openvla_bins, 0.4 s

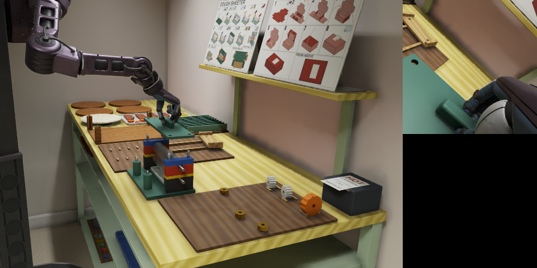R -107 -40 1237, -3 96 27, 91 -9 41, 12, tips 13 26 104, 20 50 105, 5 50 105, -8 34 48, -18 34 43. Base. Camera 486, 3 -96 -26

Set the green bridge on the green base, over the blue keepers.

125 136 112 127 129 129 0 128 128 128 128 128 128 128 128 128 128 128 128 128 128 128 128 128 128
